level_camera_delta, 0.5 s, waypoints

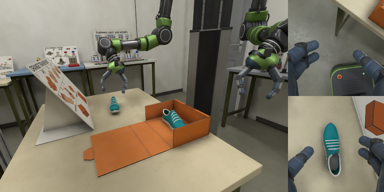R -160 202 686, -9 82 -56, -94 -25 -22, 78, tips 0 -48 145, 12 47 147, -12 47 147. L 378 173 472, -27 88 -38, -82 0 57, 59, tips 0 39 146, 12 -37 146, -12 -37 147. Base. Camera 1086, -2 34 94, 100 5 0

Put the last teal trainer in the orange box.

R496546496503500484485t500508500i500492500m500492500 L500500500500500500501t500500500m500500500 B500500500
